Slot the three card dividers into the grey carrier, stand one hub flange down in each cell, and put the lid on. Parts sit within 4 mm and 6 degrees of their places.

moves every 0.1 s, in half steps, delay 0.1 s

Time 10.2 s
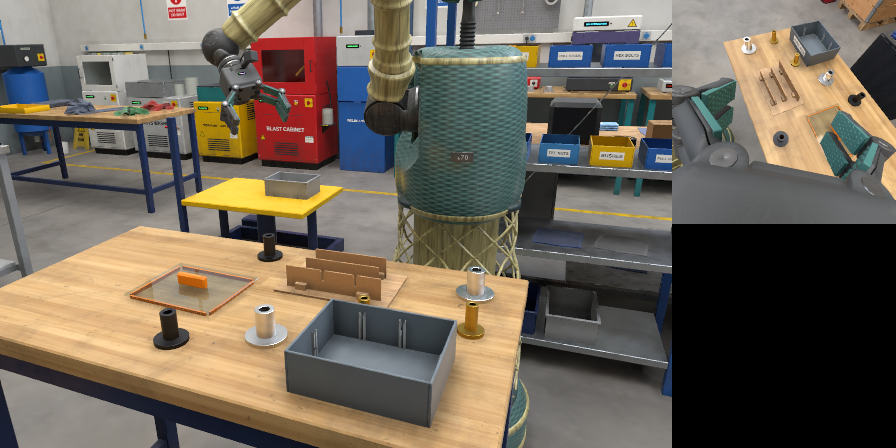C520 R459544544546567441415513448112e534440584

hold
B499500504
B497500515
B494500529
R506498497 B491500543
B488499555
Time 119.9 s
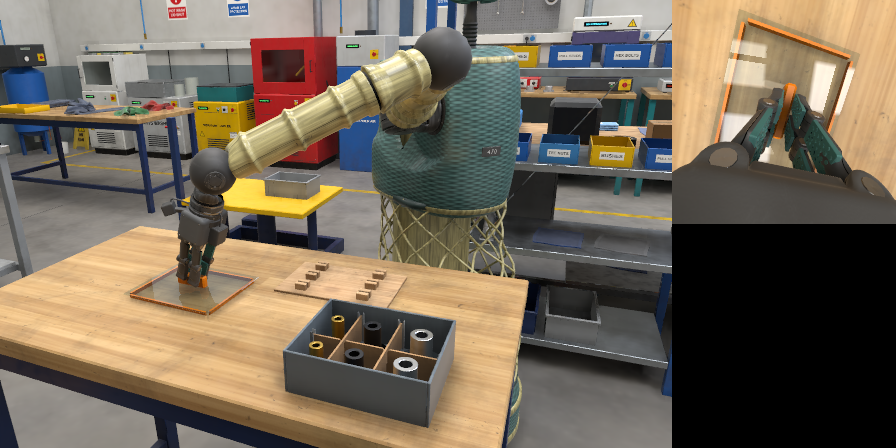C520 R425610496469594515542500591013e552510514

R504406499
R520406485
R538420468
R557446451e550488509
R572470438500498500500e555500506
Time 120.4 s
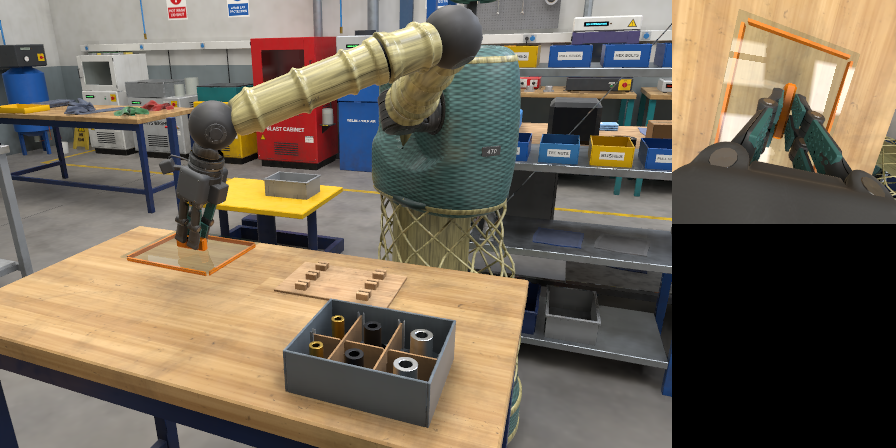C520 R430588491469594515543500590013e561502518

R579484433e559512503
R582492431e557518501
R582496429e553518502
R580498431e547518503
R580498431500498500500e545518503
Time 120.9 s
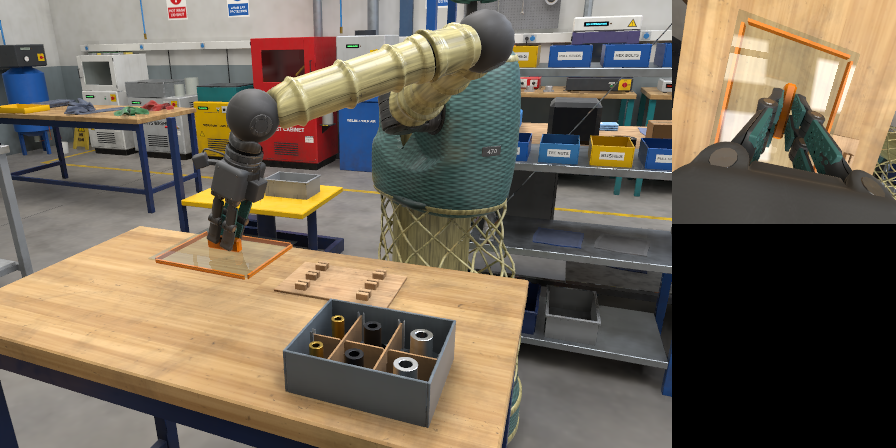C520 R452585472469594514542500591013e576507519

R580498431e541520502
R582498431e537520502
R581498433e533520503
R580498431e529520502
R580498431
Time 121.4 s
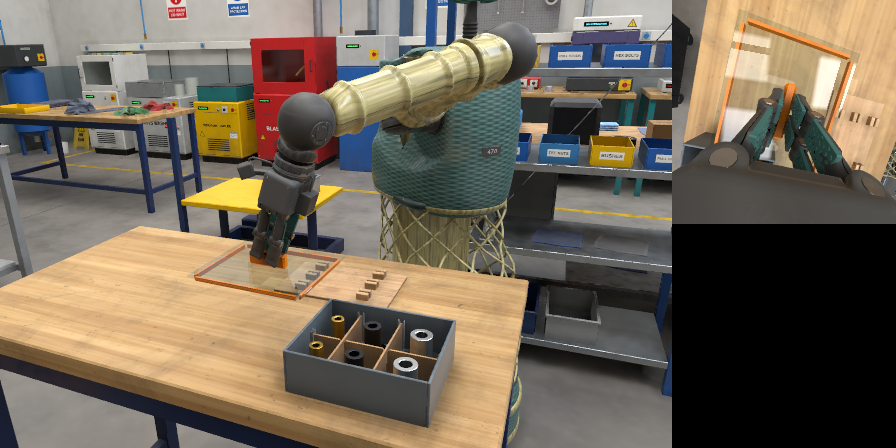C520 R475585452468594514541500591013e586513519

R579498433500498500500
R577498434
R573498436
R570502441
R565504446498498498500
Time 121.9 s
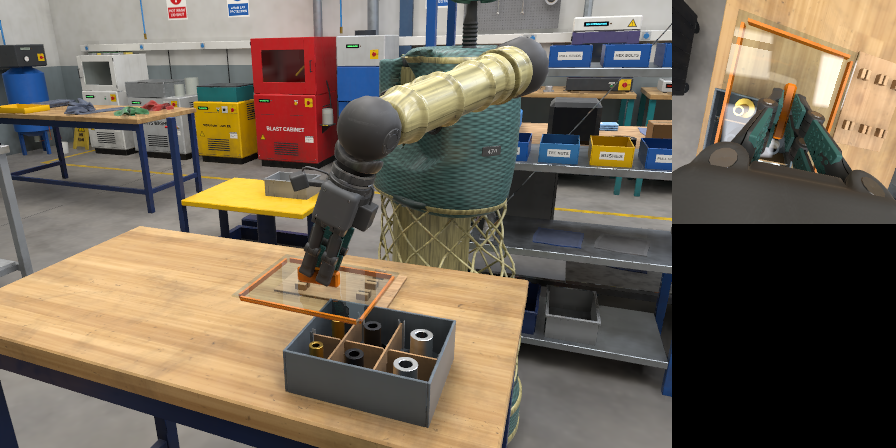C520 R496585434468594515541500591013e590520518

R559504449
R554508455
R547512462
R530514473
R516514485
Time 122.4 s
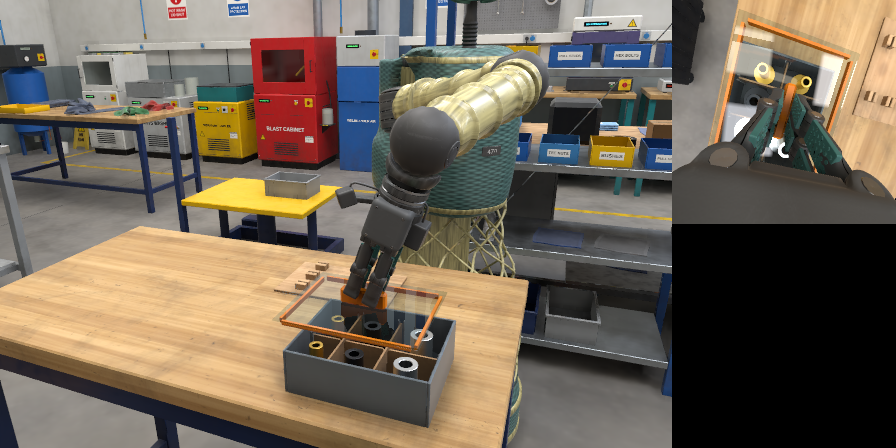C520 R511588421468594514540500592013e590525517

R505510495500500500500
hold
hold
R502496502
hold
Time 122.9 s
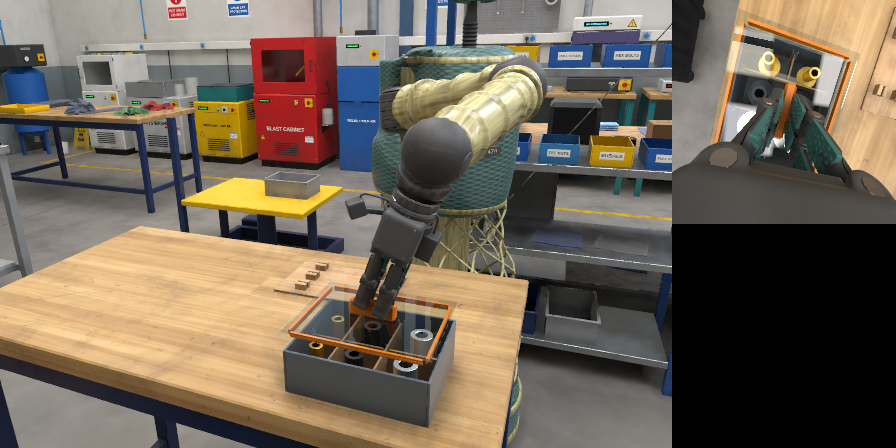C520 R512590420468594514540500592013e589526517

hold
hold
R500500502e498494500
R500504502
R502506502
R502508500
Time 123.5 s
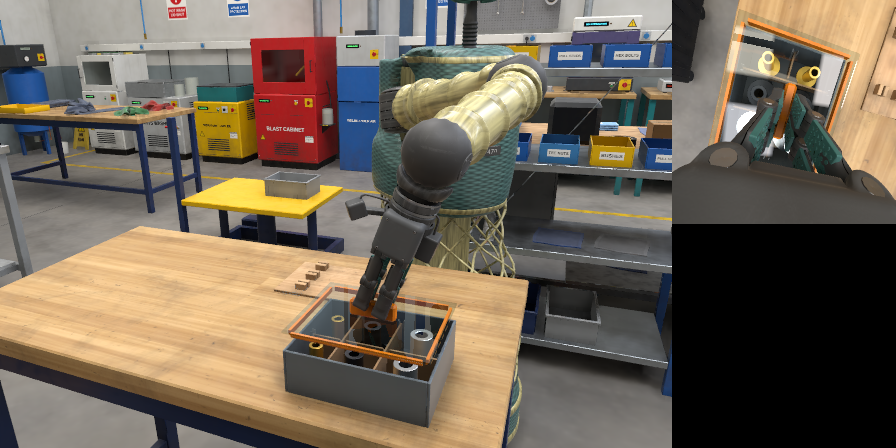C520 R512591420468594514540500592013e589526517

R502508500
R500508500
R502506502
R502506502
R502506500
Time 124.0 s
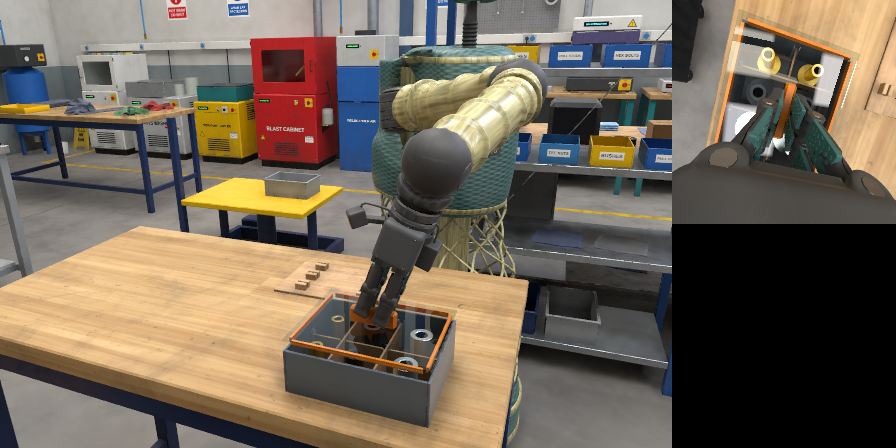C520 R512594420468594514540500592013e589528516

R500506500
R500508502
R500508502
R502506502
R502506502
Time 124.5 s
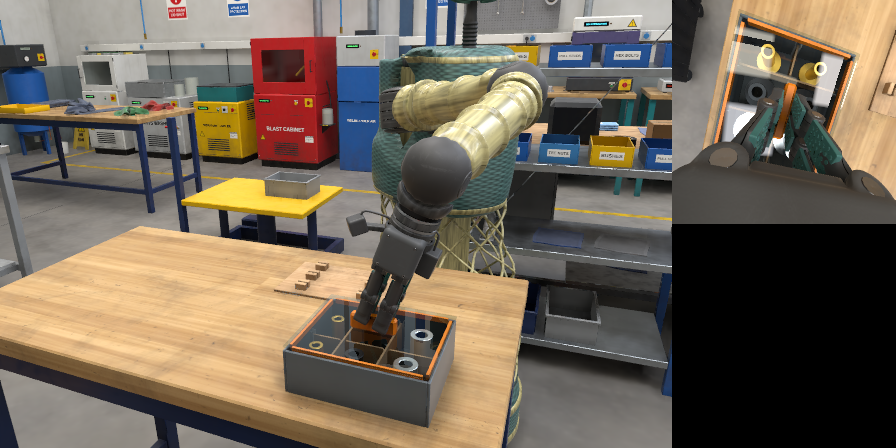C520 R512596420468594514540500592013e589529516

R500506500
R500502500
hold
hold
R502502502500500500531
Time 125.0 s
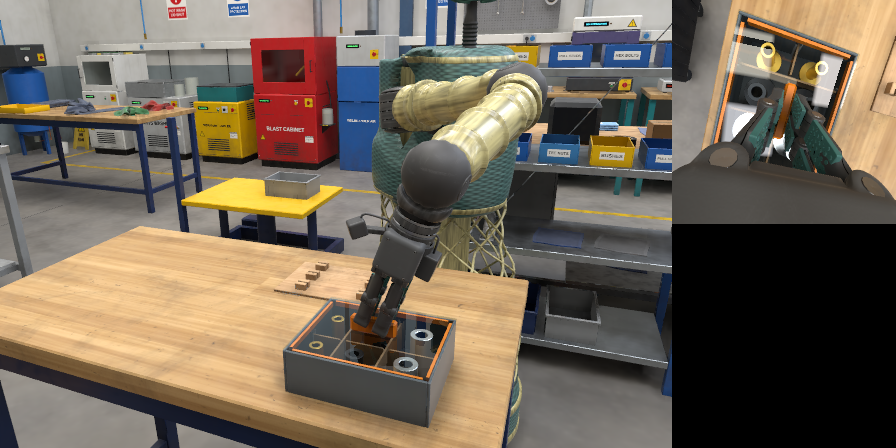C520 R512597420468594514540500592013e589529516

hold
hold
R500498500
hold
hold
R500488502
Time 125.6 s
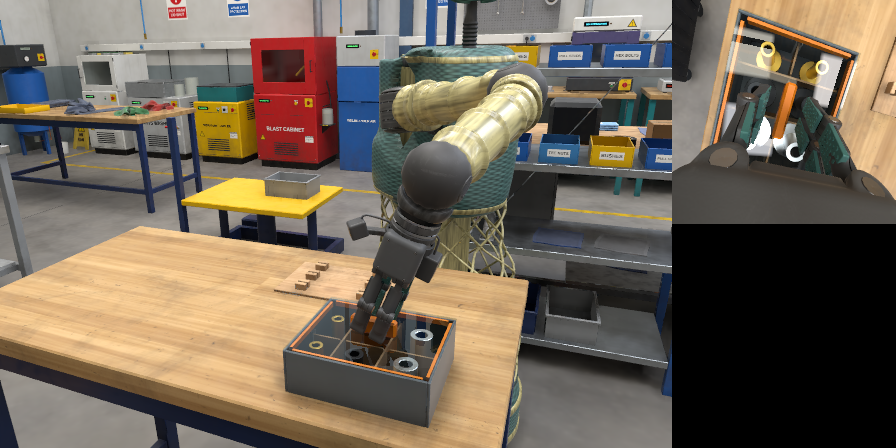C520 R512597420468594514540500592045e589530516

R500470502
R501446504496498499500
R503424506493498497500
R504416514487498492540
R508424523478498487540
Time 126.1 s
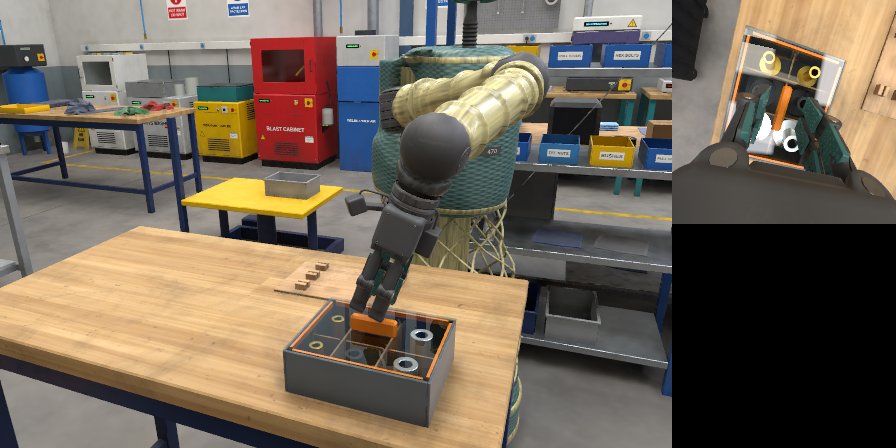C520 R513584421470595510539503592045e592519519

R509438531471498484540e537410545
R509452533469496482540
R507462531471496484528
R507468529472498486500
R506472525476498486500
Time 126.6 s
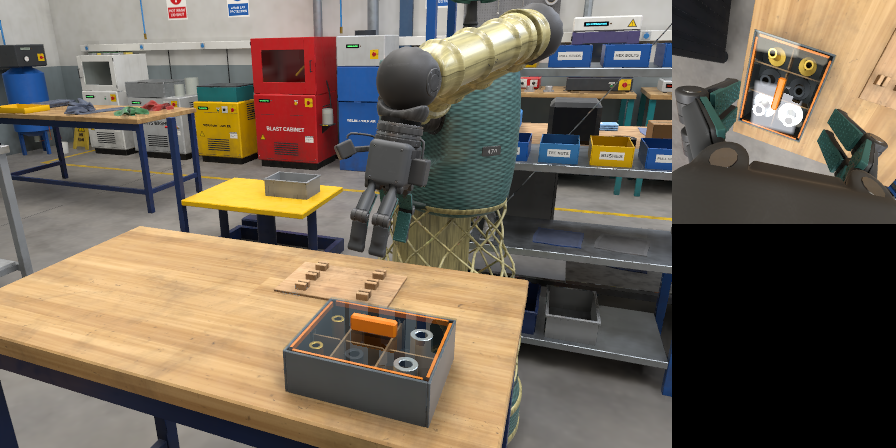C520 R514571428483597485537520591111e599501529

R505474521480498487500
R505480517484498490500
R502486512489498494500
R501492506493500497500
hold
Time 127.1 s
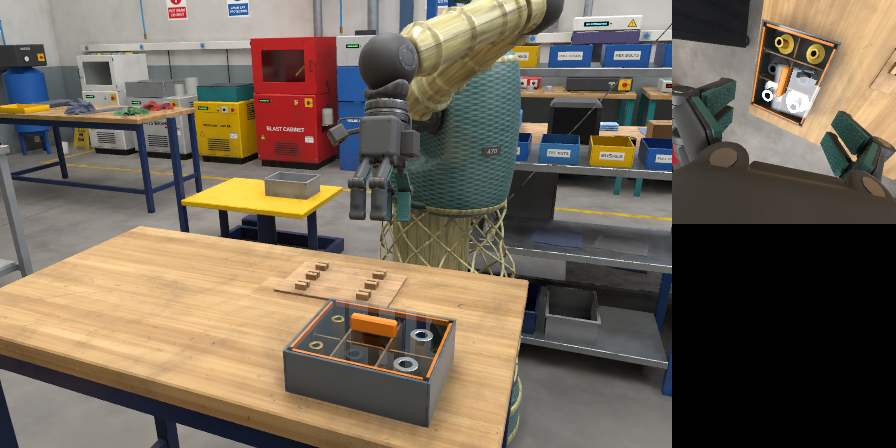C520 R515565433494594467538533586112e601488537

hold
hold
hold
hold
hold
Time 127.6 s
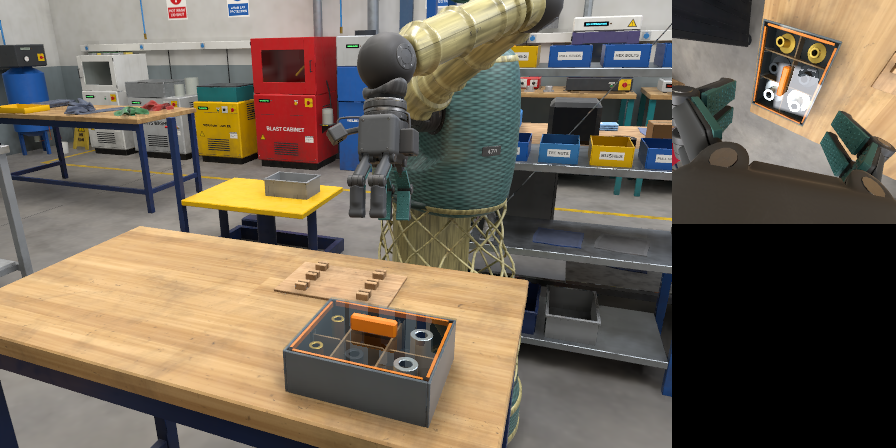C520 R515565433494594466539533586112e601487538

hold
hold
hold
hold
hold
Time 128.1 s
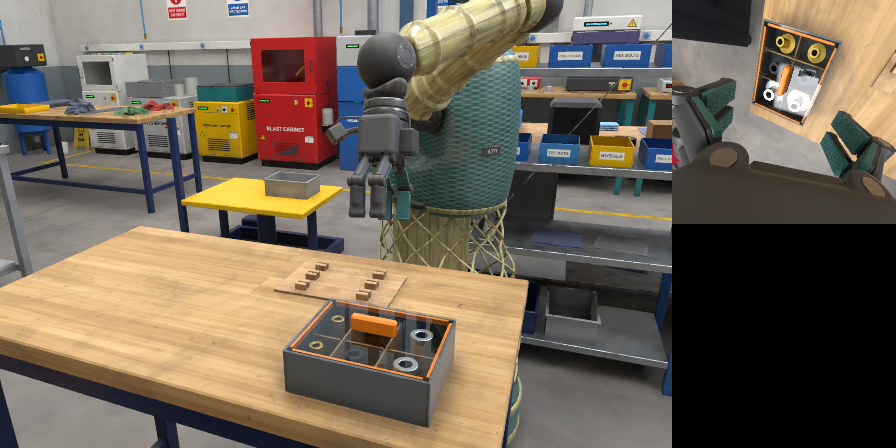C520 R515565433494594466539533586112e601487538

done
